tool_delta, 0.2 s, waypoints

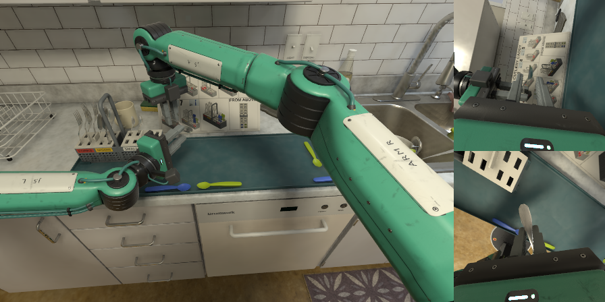R -162 340 528, 1 100 -1, 71 -1 70, 13. L -127 344 459, 45 -1 90, 1 100 1, 25. Base. Head -3 41. Camera 1447, 0 66 75, 100 0 0

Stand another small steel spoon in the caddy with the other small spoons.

R500500500500500500493 L499500524499500501500 B500500500
